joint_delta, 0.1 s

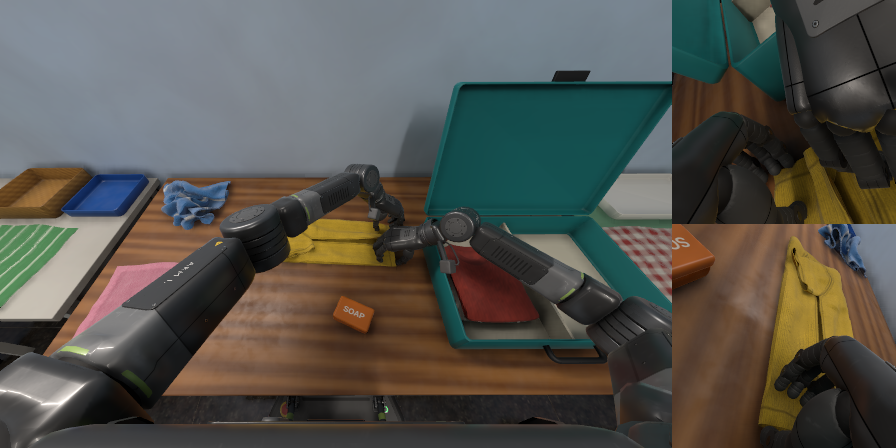R joints 42 51 -55 103 84 -56 -40, 423 -158 17, 2 6 -100, 26 96 7, 36, tips 15 22 125, 21 72 125, 4 73 125, -12 70 122, -28 72 110. L joints 72 -12 -77 34 88 -57 -49, 539 -159 17, 0 6 -100, -9 99 6, 33, tips 15 -23 124, 21 -71 125, 4 -72 124, -13 -70 122, -28 -72 109. Torso joints 267. Base. Head 0 48. Camera 100 -2 590, 62 0 -78, 0 -100 0

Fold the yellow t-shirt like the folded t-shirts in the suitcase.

R500495498498497501502480t501515496i500492498m500495499r500496500l501496500 L505506477504520504503483t501487497i500507498m500503500r500503500l500502500 B500500500
